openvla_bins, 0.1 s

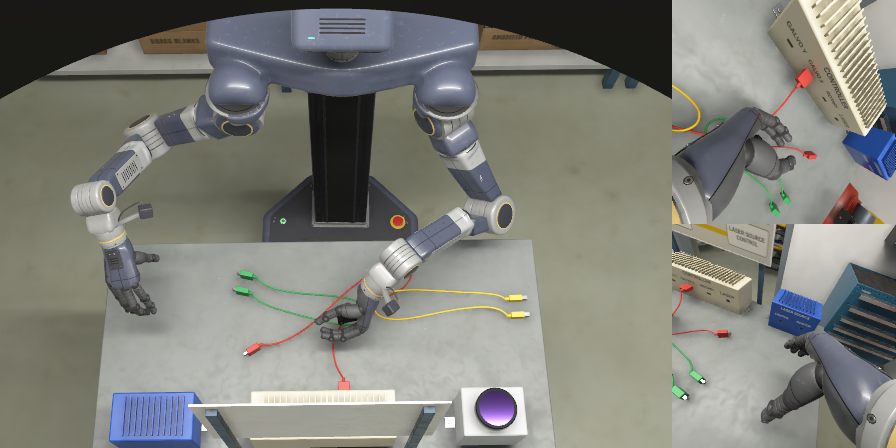R -393 128 1818, 37 37 85, -1 92 -40, 96, tips 15 -12 123, 21 106 124, 4 106 125, -13 107 122, -28 104 102. L -26 222 1834, -95 28 17, -32 -72 -61, 21, tips 15 -29 124, 24 -65 125, 6 -65 125, -10 -40 66, -22 -39 59. Base. Camera 1866, 0 -40 -92

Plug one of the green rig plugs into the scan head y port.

128 128 128 128 128 128 255 128 128 128 128 128 128 128 128 128 128 128 128 128 128 128 123 125 130 119 138 133 56 128 128 128 128 128 128 128 128 128 128 128 128 128 128 128 128 128 128
